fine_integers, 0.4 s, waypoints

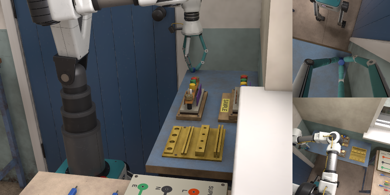R 444 213 18, 0 0 -100, 26 97 0, 15, tips 0 -13 199, 12 7 200, -13 7 200. Base. Camera 668 -1287 569, -25 88 -41, 97 25 -7
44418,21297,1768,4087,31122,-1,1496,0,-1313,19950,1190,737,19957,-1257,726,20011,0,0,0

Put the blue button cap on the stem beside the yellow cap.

44628,19678,3988,4085,31122,-6,86,0,-706,19752,361,361,19686,-371,149,19721,6,34,1
